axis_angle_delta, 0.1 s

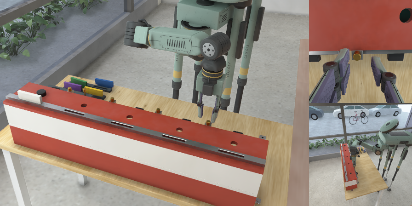R 630 271 1004, -1 1 -100, 19 -98 -2, 34. Base. Camera 1514 627 1679, -69 -45 -56, -55 83 2

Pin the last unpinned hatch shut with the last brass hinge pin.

position: -0.6 -3.7 1.1; rotation: 0.00 0.00 -1.00 11.0
base: 0.0 0.0 0.0
